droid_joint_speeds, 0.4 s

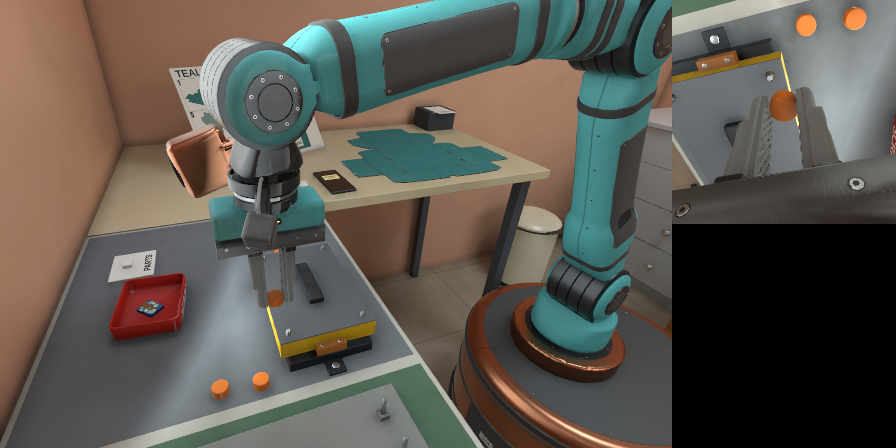R joints -48 18 81 0 80 99, 588 578 112, 0 0 -100, 78 63 0, 19. Base. Camera 415 875 395, 28 -83 -49, -94 -33 2

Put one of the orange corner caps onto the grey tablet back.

[-0.05, -0.33, 0.47, 0.00, -0.14, 0.05, 1.00, 0.000, 0.000, 0.000]
